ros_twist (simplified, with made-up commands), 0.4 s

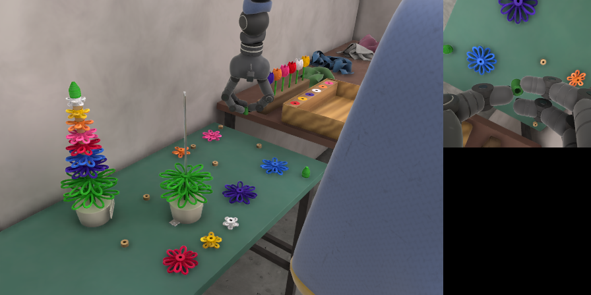R 653 -181 209, 9 -5 -99, 70 71 3, 3, tips 0 -16 158, 15 13 161, -15 6 158. Camera -119 553 674, 67 -56 -49, -63 -78 3

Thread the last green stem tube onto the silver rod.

twist: {linear: {x: -0.016, y: 0.206, z: 0.129}, angular: {x: 0.00, y: 0.00, z: 0.57}}
gripper: {position: 0.000}
thumb: {thumb_x: 0.000, thumb_y: 0.000, thumb_z: 0.000}
index: {index_x: 0.000, index_y: 0.000, index_z: 0.000}
middle: {middle_x: 0.000, middle_y: 0.000, middle_z: 0.000}
